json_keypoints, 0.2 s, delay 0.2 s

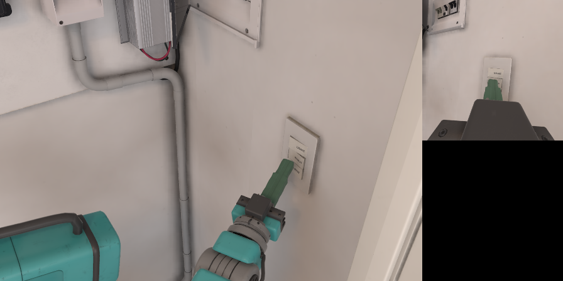R 355 66 1142, 87 43 24, 44 -90 0, 0. Camera -96 -364 1652, 45 67 -59, 83 -56 0
{"arm": {"points": [249.8, 14.5, 1113.6, 350.2, 74.7, 1142.0, 359.0, 56.7, 1142.0]}}

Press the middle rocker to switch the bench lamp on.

{"arm": {"points": [269.9, 13.3, 1113.4, 370.3, 73.1, 1142.3, 379.0, 55.1, 1142.3]}}
